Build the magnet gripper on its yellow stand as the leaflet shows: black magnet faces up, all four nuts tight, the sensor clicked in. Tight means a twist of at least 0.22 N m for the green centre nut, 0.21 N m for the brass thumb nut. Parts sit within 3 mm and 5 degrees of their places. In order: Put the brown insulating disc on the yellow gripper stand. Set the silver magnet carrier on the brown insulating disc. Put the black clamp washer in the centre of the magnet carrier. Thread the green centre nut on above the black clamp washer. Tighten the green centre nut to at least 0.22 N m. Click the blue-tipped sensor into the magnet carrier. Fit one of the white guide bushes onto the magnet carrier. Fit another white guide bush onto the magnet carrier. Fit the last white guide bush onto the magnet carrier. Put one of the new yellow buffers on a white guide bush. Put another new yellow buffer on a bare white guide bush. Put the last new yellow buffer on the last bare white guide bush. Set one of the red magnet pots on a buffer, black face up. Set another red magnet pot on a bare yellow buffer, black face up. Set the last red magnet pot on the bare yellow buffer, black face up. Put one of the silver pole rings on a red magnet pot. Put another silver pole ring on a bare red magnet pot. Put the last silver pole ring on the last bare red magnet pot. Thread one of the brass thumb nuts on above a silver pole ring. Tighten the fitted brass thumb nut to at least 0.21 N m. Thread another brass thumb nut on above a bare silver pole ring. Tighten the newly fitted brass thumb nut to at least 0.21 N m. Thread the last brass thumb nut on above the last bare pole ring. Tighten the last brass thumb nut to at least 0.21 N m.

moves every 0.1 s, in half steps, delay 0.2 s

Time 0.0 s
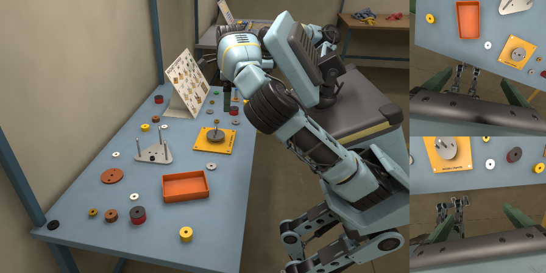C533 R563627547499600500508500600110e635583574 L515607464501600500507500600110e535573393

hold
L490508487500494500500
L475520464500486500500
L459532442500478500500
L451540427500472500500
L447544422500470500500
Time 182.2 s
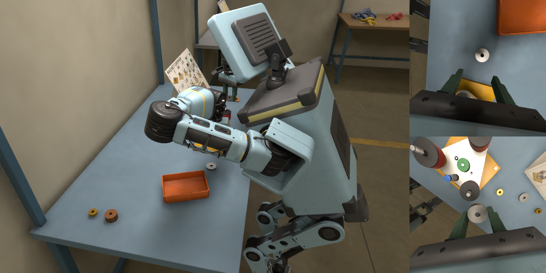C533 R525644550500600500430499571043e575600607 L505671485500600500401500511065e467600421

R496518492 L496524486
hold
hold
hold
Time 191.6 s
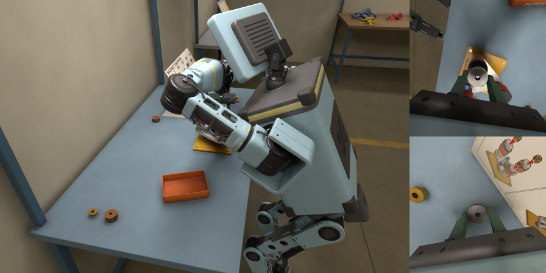C533 R503689601500600501423500564043e578624612 L514650512501600499400501509042e477589445

L500534500
L500520500
L500508500
hold
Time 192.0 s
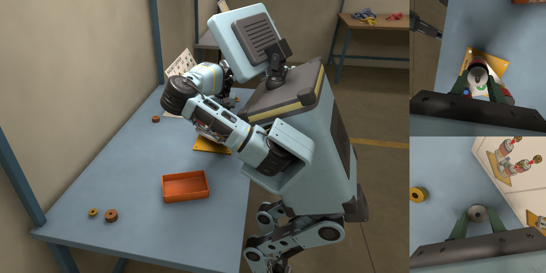C533 R503689601500600501423500564043e578624612 L514656512501600499400501509042e477590446

hold
L500502500500500500513
hold
hold
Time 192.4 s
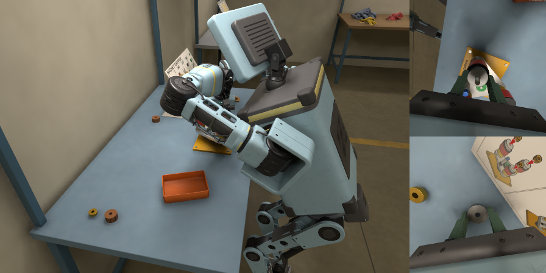C533 R503689601500600501423500564043e578624612 L514657512501600499400501509046e476591446

hold
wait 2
R498474493 L500468500
R497446482 L497442495
R493430458 L478450470500494500500
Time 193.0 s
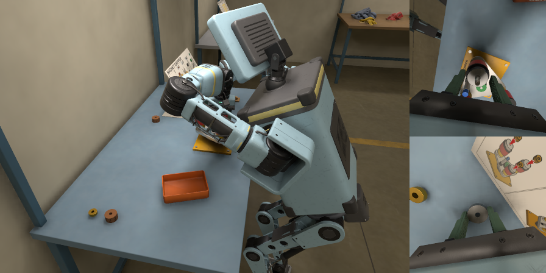C533 R503688601500600500423500564043e578623612 L514655512501600499400501509055e477590446

R489430437e478466492 L454476443500490500495
R485430426 L436500426500488500500
R484430423 L431514419500488500500
R487434423 L433520421500488500500e478518403
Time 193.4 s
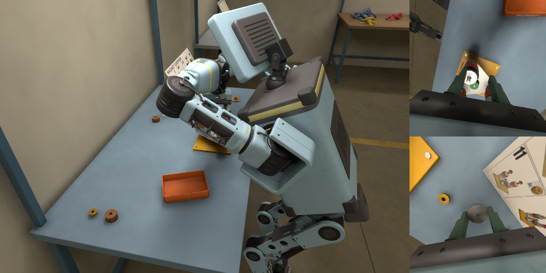C533 R501674591500600501423499564043e576619611 L507648504501600500400501504050e475587437

R486436422 L432520422500488500500e486516402
R485440419 L428520424499488502500
R484442418e454464474 L425520424499490502500
R483448415e454464471 L425522424500490500500
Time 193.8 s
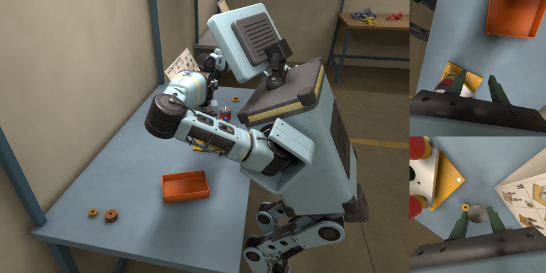C533 R498658572500600501423500564043e566610606 L490653485501600500400501494050e469592411

R483450412499500502500e452466467 L425522427500488500500
R484454411e447468460 L424524429499488502500
R483458409e448466456 L421524432499488502500
R483464409e449464452 L420524433500488500500
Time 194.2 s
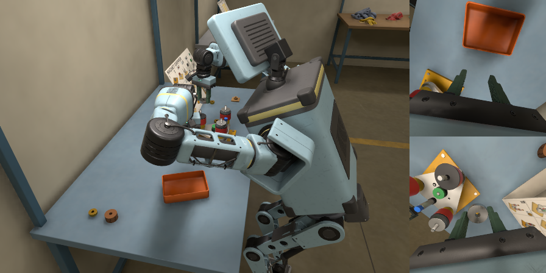C533 R494648553499600500423499564043e555603599 L474658468501600500401501485050e470600392

R485472413 L419524432500488500500
R489494437 L419524435499488502500
R495518465 L418526437499488502500
R497518488 L417526441499488502500
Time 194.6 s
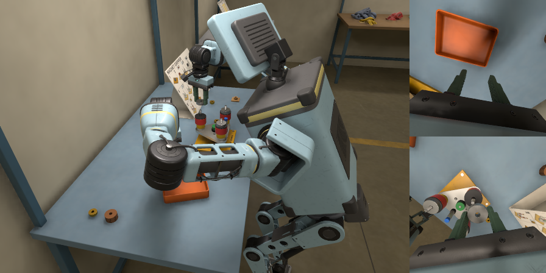C533 R491642536500600500423500563043e547597591 L459662455501600500403501477050e473605381

L414526441500488500500e510518475
R500500500 L414526441500488500500e506510487
L413526443500490503500
L410528446500490503500
